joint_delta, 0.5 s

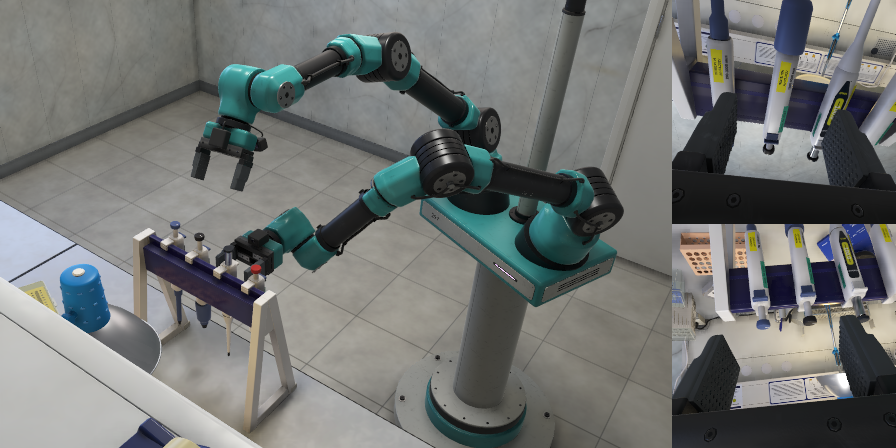R joints -20 51 46 -10 54 -14, 855 -54 394, 49 32 -81, -54 84 0, 80. L joints -17 66 84 -141 74 143, 849 -7 197, 93 38 1, -38 93 0, 69. Camera 1315 1055 1118, -46 -68 -57, -84 53 4

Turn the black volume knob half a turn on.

R503488514496514503514 L481489562512545526525
